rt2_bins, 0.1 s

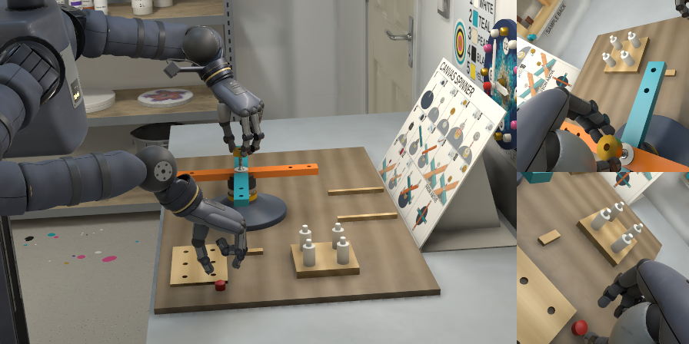R 398 -374 910, 0 0 -100, 96 27 0, 19, tips 15 23 124, 15 70 125, 6 44 75, -10 40 67, -22 39 59. L 444 -56 1007, 2 -2 -100, -71 70 -2, 22, tips 15 -27 125, 24 -64 125, 6 -65 126, -10 -43 56, -22 -42 50. Base. Camera 408 -1687 1569, 4 93 -35, 100 -6 -4

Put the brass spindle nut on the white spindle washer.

0 128 128 128 128 128 128 205 128 128 128 128 128 128 128 128 128 128 128 128 128 128 128 128 128 127 128 128 128 234 128 128 128 128 128 128 128 128 128 128 128 128 128 128 128 128 128 128
